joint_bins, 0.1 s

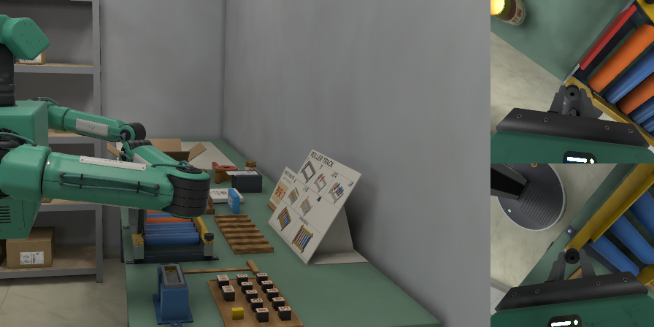R joints 82 7 -88 113 -97 94 -34, 384 85 107, -1 0 -100, 64 77 0, 27. L joints 64 94 -71 128 -93 84 63, 384 457 107, 0 0 -100, 47 -88 0, 27. Torso joints 608. Base. Camera 310 -1538 600, 22 96 -19, 98 -22 3

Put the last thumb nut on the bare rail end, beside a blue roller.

128 128 127 127 127 128 128 40 128 127 128 128 128 128 128 0 128 128 128 128
